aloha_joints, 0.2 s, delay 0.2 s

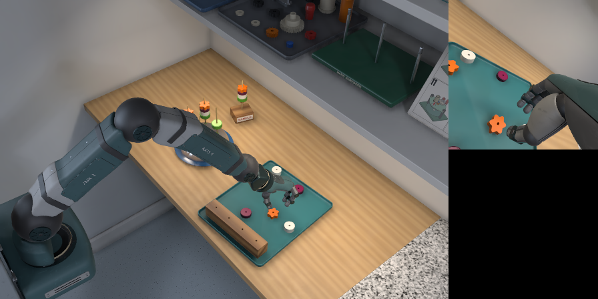R joints 14 44 95 2 1, 684 -137 72, 2 0 -100, 97 -25 1, 36, tips 15 21 124, 21 73 126, 4 72 125. Torso joints 676. Camera -37 -920 1316, 40 59 -70, 82 -57 -1
[0.240, 0.776, 1.664, 0.041, 0.014, 0.38, 0.015, 0.021, 0.124, 0.021, 0.073, 0.126, 0.004, 0.072, 0.125, 0.676]

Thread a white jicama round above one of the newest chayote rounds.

[0.316, 0.855, 1.582, 0.036, -0.002, 0.38, 0.015, 0.021, 0.124, 0.021, 0.072, 0.126, 0.004, 0.071, 0.125, 0.676]
